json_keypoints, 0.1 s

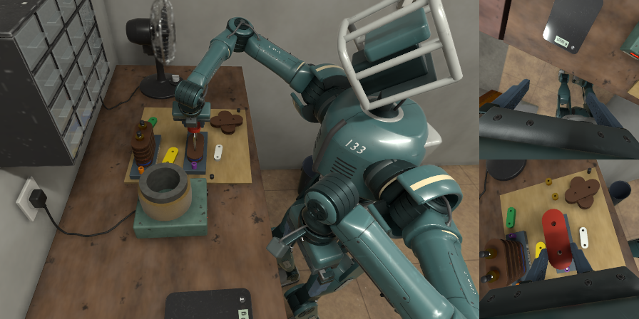R 429 -323 1082, -12 -46 -88, -96 26 0, 43. L 329 248 1178, 0 -1 -100, 0 -100 1, 110. Base. Camera 562 463 1747, -25 -64 -72, -95 30 6
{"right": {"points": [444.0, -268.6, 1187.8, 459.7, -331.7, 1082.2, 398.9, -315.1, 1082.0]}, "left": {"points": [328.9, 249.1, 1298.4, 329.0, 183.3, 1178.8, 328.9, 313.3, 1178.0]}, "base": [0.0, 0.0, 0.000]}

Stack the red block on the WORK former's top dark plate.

{"right": {"points": [444.8, -269.1, 1182.8, 455.7, -331.0, 1077.1, 404.5, -317.0, 1077.0]}, "left": {"points": [328.9, 249.2, 1298.4, 329.0, 183.4, 1178.8, 328.9, 313.4, 1177.9]}, "base": [0.1, 0.0, 0.000]}
